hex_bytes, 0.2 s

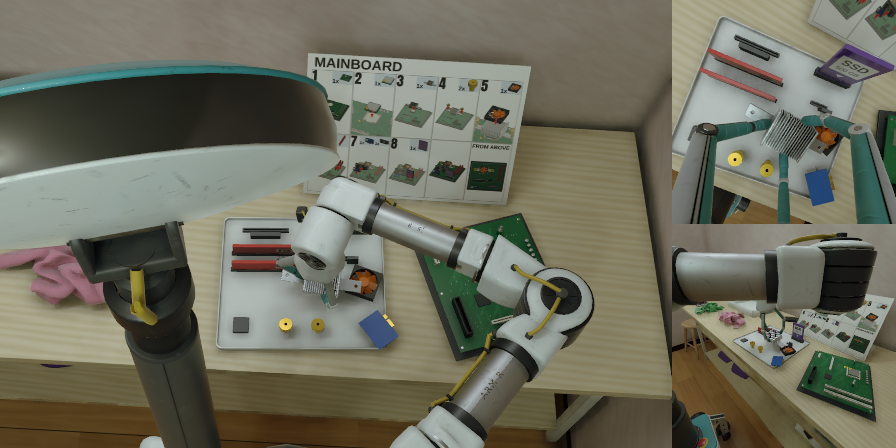R 7 1403 659, -1 97 24, 99 4 -13, 56, tips 0 -28 197, 32 18 199, -33 18 199. Base. Camera 1472, 3 88 48, 100 -3 0

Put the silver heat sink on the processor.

8E09E97A184A9C198EC43800800800800800800800800800800800800
